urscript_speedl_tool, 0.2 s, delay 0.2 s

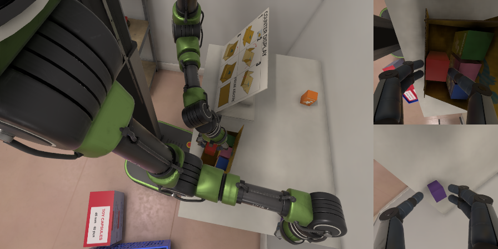R 347 720 -27, 30 94 16, 60 -32 73, 48, tips 0 -33 146, 12 32 146, -12 32 147. L 117 778 239, 3 100 -3, 93 -4 -37, 46, tips 0 32 145, 12 -31 146, -12 -31 146. Base. Camera 844, 2 92 39, 100 -2 0

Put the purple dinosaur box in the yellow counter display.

speedl(in_tool([-0.038, 0.008, 0.041, 0.19, 0.28, -0.34]), a=5) # right
rq_move(157) # right
set_thumb([0.000, 0.000, 0.000]) # right
set_index([0.000, 0.000, 0.000]) # right
set_middle([0.000, 0.000, 0.000]) # right
speedl(in_tool([0.010, 0.017, -0.126, -0.35, -0.08, -0.64]), a=5) # left
rq_move(159) # left
set_thumb([0.000, 0.000, 0.000]) # left
set_index([0.000, -0.005, 0.000]) # left
set_middle([0.000, -0.005, 0.000]) # left
set_base([0.000, 0.000, 0.00])
